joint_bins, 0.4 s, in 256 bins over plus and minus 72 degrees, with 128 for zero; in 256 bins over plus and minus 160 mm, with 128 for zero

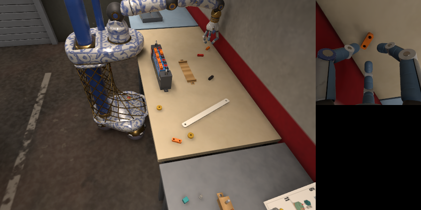R joints 6 74 18 30 -18 77 -127, 717 -15 915, 0 0 -100, -64 77 0, 39, tips 0 -28 147, 24 14 147, -24 14 146. Torso joints 586. Base. Camera 72 -1174 1607, 15 64 -75, 98 -19 3

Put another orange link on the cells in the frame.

128 130 128 131 128 124 128 70 128 128 128 128 128 128 128 128 128 128 128 128 128
